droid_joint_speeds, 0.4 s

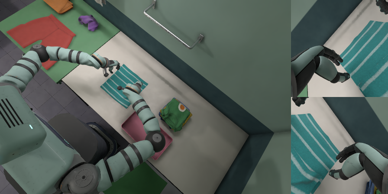R joints 80 41 -81 93 66 -74 94, 562 -62 75, -6 -1 -100, 99 16 -6, 32, tips 13 17 105, 17 62 105, 3 62 105. L joints 61 48 -58 98 64 -77 80, 565 137 75, -6 -7 -100, -99 12 5, 32, tips 13 -17 104, 18 -62 105, 3 -62 105. Torso joints 225. Base. Camera 266 -272 1037, 29 13 -95, 65 -75 10

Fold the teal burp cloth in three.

[0.01, -0.21, 0.05, -0.60, -0.03, 0.28, -0.39, 0.60, 0.000, 0.000, 0.000, 0.000, 0.000, 0.000, 0.000, 0.000, 0.000, 0.13, -0.23, -0.01, -0.55, -0.11, 0.18, -0.28, 0.60, 0.000, 0.000, 0.000, 0.000, 0.000, 0.000, 0.000, 0.000, 0.000, 0.000, 0.000, 0.000, 0.000]
